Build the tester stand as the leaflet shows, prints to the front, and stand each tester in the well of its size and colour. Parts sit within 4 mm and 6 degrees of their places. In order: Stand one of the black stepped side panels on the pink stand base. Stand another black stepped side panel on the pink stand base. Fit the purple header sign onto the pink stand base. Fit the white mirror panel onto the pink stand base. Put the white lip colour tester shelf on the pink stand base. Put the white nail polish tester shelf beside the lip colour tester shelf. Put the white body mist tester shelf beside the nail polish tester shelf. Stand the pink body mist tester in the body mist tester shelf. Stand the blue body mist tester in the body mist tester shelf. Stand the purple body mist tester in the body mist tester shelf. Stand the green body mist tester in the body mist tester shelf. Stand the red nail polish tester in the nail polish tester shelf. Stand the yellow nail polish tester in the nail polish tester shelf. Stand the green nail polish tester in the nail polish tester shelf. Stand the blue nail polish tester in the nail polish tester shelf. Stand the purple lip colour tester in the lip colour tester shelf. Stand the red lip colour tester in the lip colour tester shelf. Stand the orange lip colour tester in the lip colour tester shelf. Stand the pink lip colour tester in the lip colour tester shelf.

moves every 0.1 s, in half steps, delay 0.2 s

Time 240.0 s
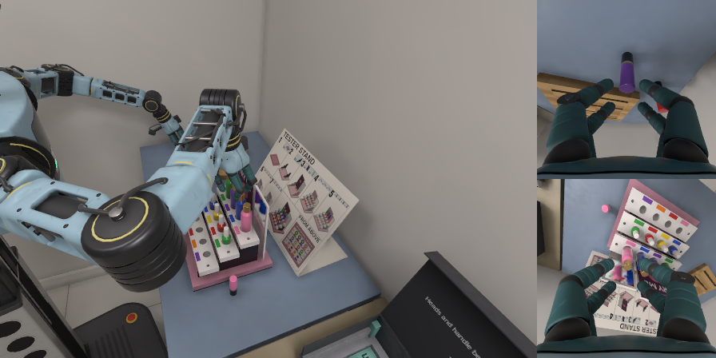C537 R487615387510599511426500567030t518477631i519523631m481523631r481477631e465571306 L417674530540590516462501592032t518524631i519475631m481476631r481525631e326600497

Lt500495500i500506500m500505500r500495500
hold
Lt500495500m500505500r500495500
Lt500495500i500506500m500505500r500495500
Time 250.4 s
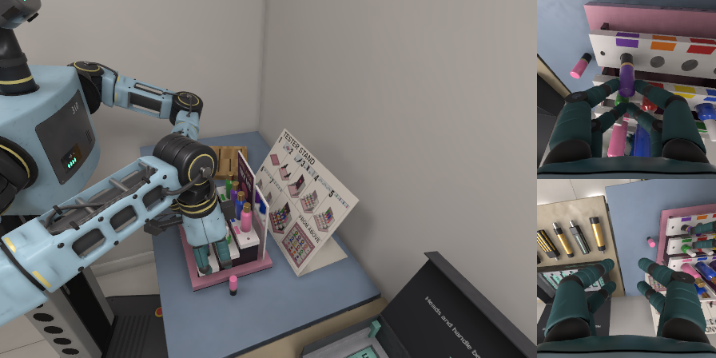C537 R482615336514599504471500596030t518477631i519523631m481523631r481477631e422570279 L469660388545589505461514591014t518516630i519485631m481495630r481505630e441602461

L502510491511500503500
L502510491509500504500
L500508494507500504500
hold
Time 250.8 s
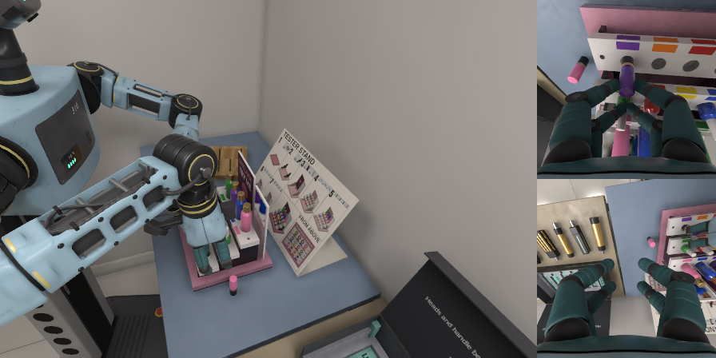C537 R482615336514599504472500596030t518477631i519523631m481523631r481477631e422570279 L469662387543590511461508592014t518516630i519485631m481495630r481505630e442602457

hold
hold
hold
Lt500492498i500516494m500512494r500488494
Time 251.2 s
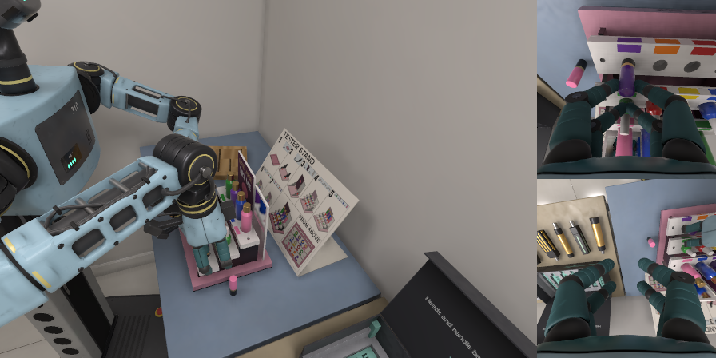C537 R482615336514599504471500596030t518477631i519523631m481523631r481477631e422570279 L470663386541590514461504592014t518516630i519485631m481495630r481505630e442602454

L498500501t500499500i500502500m500501500r500499500
Lt500502500i500498500m500498500r500502500
Lt500504500i500496500m500496500r500504500
Lt500508500i500492500m500488500r500512500
Lt500510500i500492499m500486500r500514500
Lt500504501i500496500m500487501r500512501
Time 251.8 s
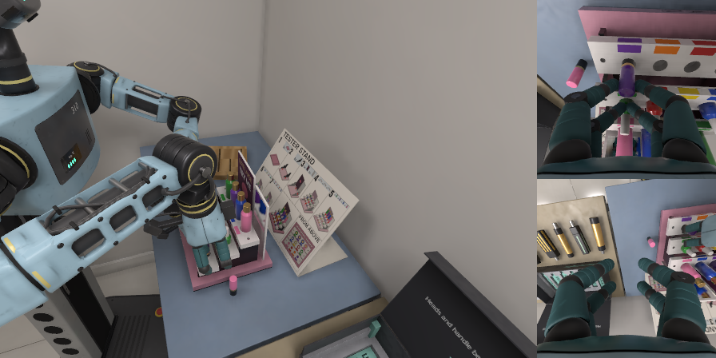C537 R482615336514599504471500596030t518477631i519523631m481523631r481477631e422570279 L470663386541590514461504592021t518519631i519482631m481492630r481508630e442602454

Lt501499501r500508501
L496488501t501497500
L492466500m500498500r500502500
L488442507
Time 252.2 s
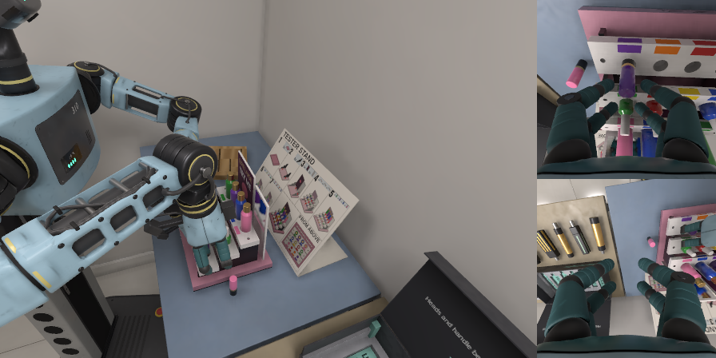C537 R482615336514599504471500596030t518477631i519523631m481523631r481477631e422570279 L470663386541590514461504592032t518525631i519476631m481479631r481521631e442602454

L485424523
L488416547502498499500
L493412581502496499500e503456574
L496414609502494499500
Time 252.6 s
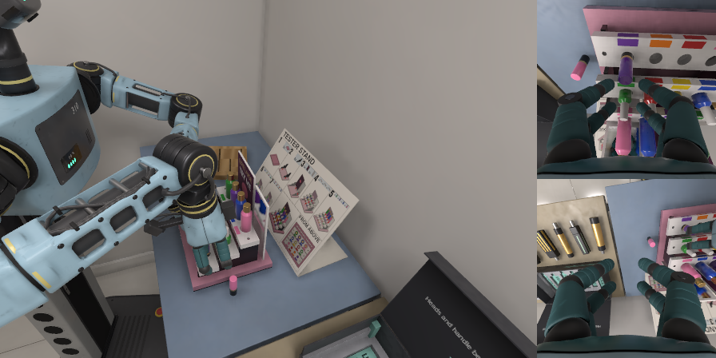C537 R482615336514599504471500596030t518477631i519523631m481523631r481477631e422570279 L468656387541590513461504592030t519523631i519477631m481477631r481523631e442599456

L499416627500492500500
L499422635502492501500e472444621
L497426637502490501500e461438618
L494432640502486501500e448440617
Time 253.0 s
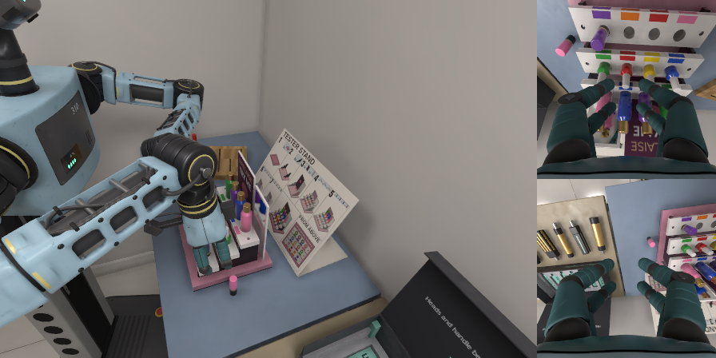C537 R483615336514599504471500596030t518477631i519523631m481523631r481477631e422571279 L468640405541590514458505591030t519523631i519477631m481477631r481523631e440591476

L492438643502484501500
L491446645502482501500t500501500i500499500m500498500r500502500
L490454650502480501500
L487460653502478501500
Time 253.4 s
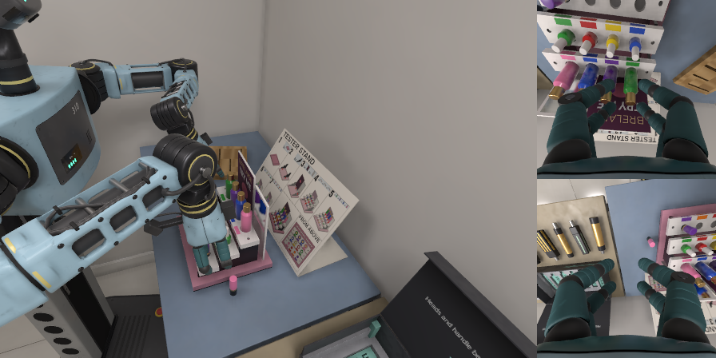C537 R482615336514599504471500596030t518477631i519523631m481523631r481477631e422571279 L467628428540590517452504588030t519523631i519477631m481477631r481523631e430582496

L485468653502478501500i500499500
L483476654502476501500
L481484654503474503500
L479492653505472503500
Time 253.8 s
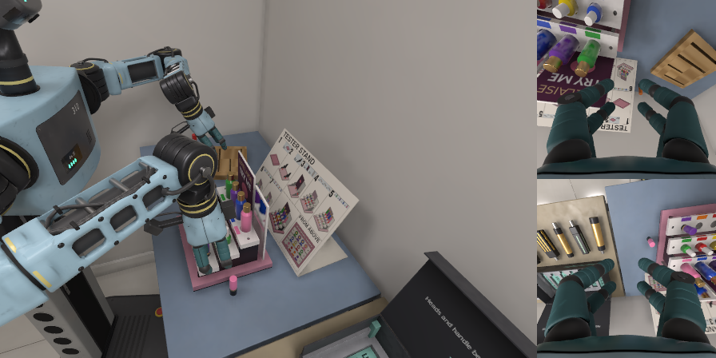C537 R482615336514599504471500596030t518477631i519523631m481523631r481477631e422571279 L465622453537590522442504582032t519524631i519476631m481475631r481525631e412581512

L475498654504472501500
L468508651504472501500
L461518649502474501500
L454528647502476501500
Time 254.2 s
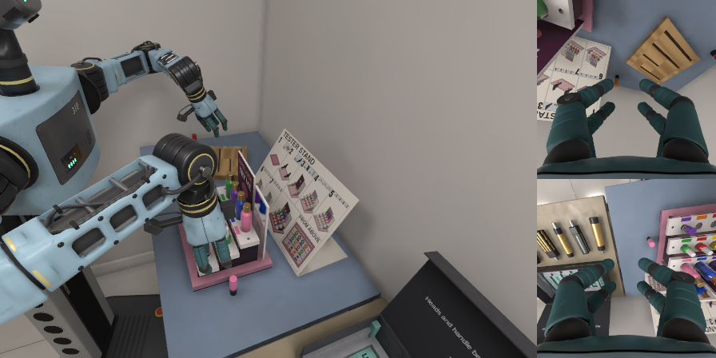C537 R482614336514599504471500596030t518477631i519523631m481523631r481477631e422571279 L463621475533590528432502573032t519524631i519476631m481475631r481525631e397581519

L446538641502480501500
L439548634502482501500
L433558628502484501500e383496490
L429566620502486499500e392498481
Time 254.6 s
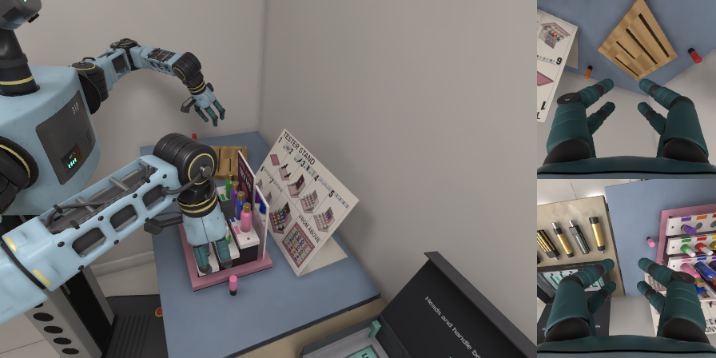C537 R482614336514599504471500596030t518477631i519523631m481523631r481477631e422571279 L456625500528590532423501564032t519524631i519476631m481475631r481525631e375582522

L424572611502488499500
L420578604
L417584599502494501500
L416586597501494502500
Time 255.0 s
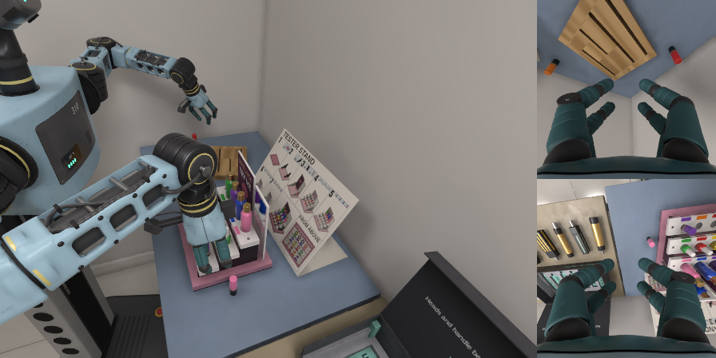C537 R482614336514599504471500596030t518477631i519523631m481523631r481477631e423571279 L445636521525590535418501557032t519524631i519476631m481475631r481525631e357581520

L415588593500494500500e448494475
L420586588500494500500
L432580578
L451570563
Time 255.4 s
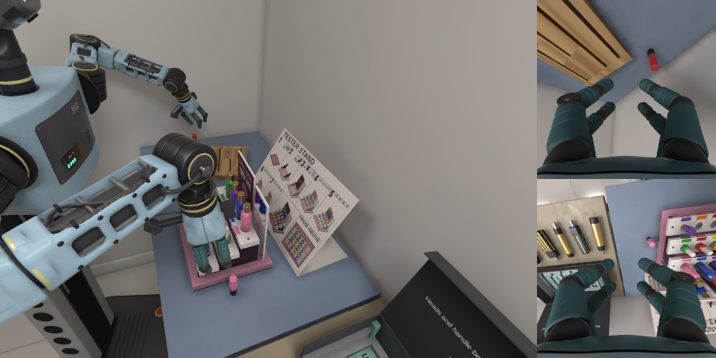C537 R482614336514599504471500596030t518477631i519523631m481523631r481477631e423571279 L431650538523590536416500554032t519524631i519476631m481475631r481525631e345579515

L473558545502498499500
L488542526
hold
hold
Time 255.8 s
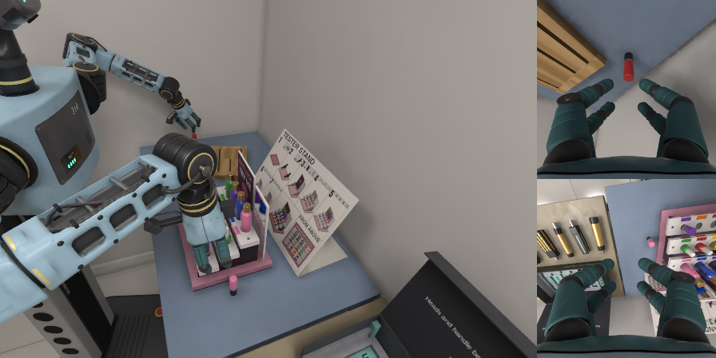C537 R482614337514599504471500596030t518477631i519523631m481523631r481477631e423571279 L422663549523590536415500552032t519524631i519476631m481475631r481525631e343579514

L498500501
hold
hold
hold
